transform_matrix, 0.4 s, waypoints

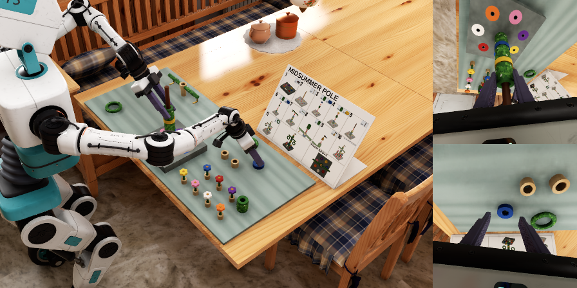R 690 -390 67, 45 -6 -89, 15 99 0, 67. L 476 -132 193, 33 -46 -82, 81 59 0, 35. Base. Camera -152 -1432 1351, 40 62 -68, 84 -54 0
right matrix: -0.882 0.149 0.448 0.690 0.135 0.989 -0.063 -0.390 -0.452 0.005 -0.892 0.067; gripper: 0.067
left matrix: -0.485 0.810 0.332 0.476 0.667 0.587 -0.459 -0.132 -0.566 -0.001 -0.824 0.193; gripper: 0.035
base: 0.000 0.000 0.000

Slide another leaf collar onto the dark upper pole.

right matrix: -0.882 0.149 0.448 0.700 0.135 0.989 -0.063 -0.392 -0.452 0.005 -0.892 0.044
left gripper: 0.060
